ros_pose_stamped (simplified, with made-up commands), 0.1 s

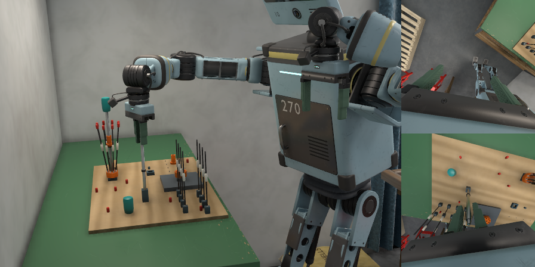R 569 -224 223, 1 1 -100, 10 -100 -1, 22. L 322 333 378, 0 0 -100, 0 -100 0, 110. Base. Camera 1141 1167 625, -48 -84 -25, -86 50 -4
right_pose: {position: {x: 0.5686, y: -0.2236, z: 0.2230}, orientation: {x: -0.999, y: -0.049, z: -0.004, w: 0.003}}
right_gripper: {position: 0.0218}
left_pose: {position: {x: 0.3221, y: 0.3334, z: 0.3778}, orientation: {x: 1.000, y: 0.000, z: 0.001, w: 0.000}}
left_gripper: {position: 0.1100}
base: {forward: 0.0000, left: 0.0000, turn_left: 0.000}

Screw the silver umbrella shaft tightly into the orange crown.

right_pose: {position: {x: 0.5687, y: -0.2236, z: 0.2229}, orientation: {x: -0.999, y: -0.049, z: -0.004, w: 0.003}}
right_gripper: {position: 0.0000}
left_pose: {position: {x: 0.3219, y: 0.3334, z: 0.3778}, orientation: {x: 1.000, y: 0.000, z: 0.001, w: 0.000}}
base: {forward: -0.0002, left: -0.0001, turn_left: 0.000}
